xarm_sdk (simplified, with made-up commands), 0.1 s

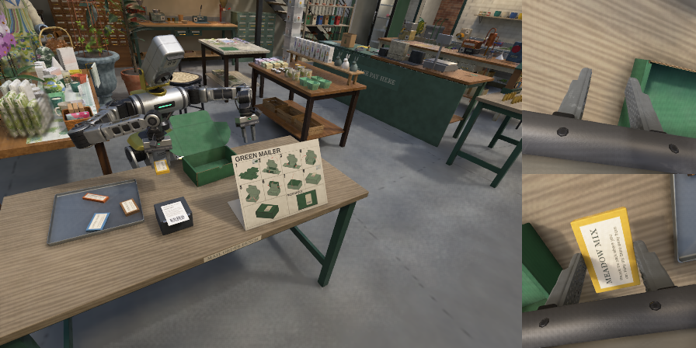R 439 -216 132, 8 -3 -100, -35 -94 0, 55. L 543 219 161, 31 -5 -95, -15 -99 0, 40. Base. Camera 1441 -653 806, -56 61 -56, 70 71 7
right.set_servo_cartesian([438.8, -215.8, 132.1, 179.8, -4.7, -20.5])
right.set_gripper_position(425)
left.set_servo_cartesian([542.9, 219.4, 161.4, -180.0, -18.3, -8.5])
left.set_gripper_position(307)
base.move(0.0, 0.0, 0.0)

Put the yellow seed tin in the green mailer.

right.set_servo_cartesian([446.0, -150.5, 132.1, 179.8, -4.7, -18.0])
right.set_gripper_position(350)
left.set_servo_cartesian([542.8, 219.5, 161.1, -180.0, -18.3, -8.4])
